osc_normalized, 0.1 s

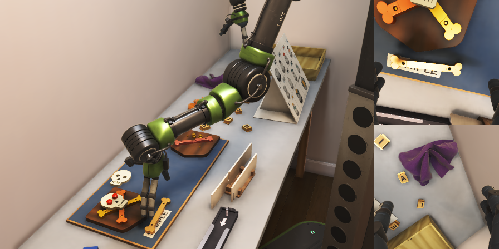R 737 -133 239, 31 4 -95, 94 12 31, 126, tips 0 -75 146, 12 74 147, -12 74 147. L 155 659 76, -1 0 -100, 63 -78 0, 126, tips 0 85 140, 12 -83 141, -12 -83 141. Base. Camera -636 1065 815, 72 -48 -50, -57 -82 -4

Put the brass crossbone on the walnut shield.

[0.000, 0.000, 0.000, 0.000, 0.000, 0.000, -1.00, 0.000, 0.000, 0.000, 0.000, 0.000, 0.000, 0.000, 0.000, 0.000, -0.008, 0.008, -0.019, 0.003, 0.002, -0.005, -1.00, 0.000, 0.000, 0.000, 0.000, 0.000, 0.000, 0.000, 0.000, 0.000, 0.000, 0.000, 0.000]
